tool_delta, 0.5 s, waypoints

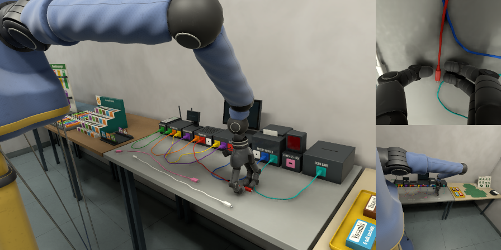R 173 568 876, 7 99 -8, 73 0 69, 20, tips 0 -22 158, 15 20 158, -15 21 160. Base. Camera 570, -3 31 95, 100 9 0

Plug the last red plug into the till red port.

R499499502500499500491t500504501i500496502m500495500 B500500500
